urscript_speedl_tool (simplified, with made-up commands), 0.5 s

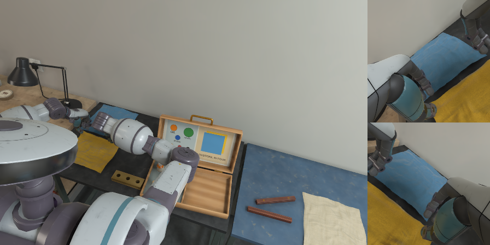R -315 1040 996, 0 100 0, 18 0 98, 18, tips 21 39 153, 30 77 155, 6 77 154. L -493 1039 1054, 1 100 1, -44 1 -90, 18, tips 21 -39 153, 30 -77 154, 6 -77 154. Base. Camera 1096, 5 67 74, 100 -8 0

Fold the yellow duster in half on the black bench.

right: speedl(in_tool([0.001, -0.001, -0.002, 0.00, 0.00, 0.00]), a=5)
right: rq_move(216)
right: set_thumb([0.000, 0.000, 0.000])
right: set_index([0.000, 0.000, 0.000])
right: set_middle([0.000, 0.000, 0.000])
left: speedl(in_tool([0.000, 0.000, -0.002, 0.00, 0.00, 0.00]), a=5)
left: rq_move(215)
left: set_thumb([0.000, 0.000, 0.000])
left: set_index([0.000, 0.000, 0.000])
left: set_middle([0.000, 0.000, 0.000])
set_base([0.000, 0.000, 0.000])
